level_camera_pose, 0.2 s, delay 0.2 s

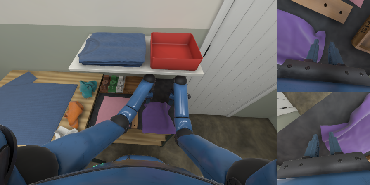R 241 725 433, -2 100 -5, -40 -5 -91, 29. L 66 734 453, 0 100 -5, -13 5 99, 29. Head 3 54. Camera 794, 0 81 58, 100 0 0
R560681358498600495460495409029 L516683363500600495487505599029 E500500

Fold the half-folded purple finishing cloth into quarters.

R560687359498600495455495411029 L517688363501600495480505598029 E501500
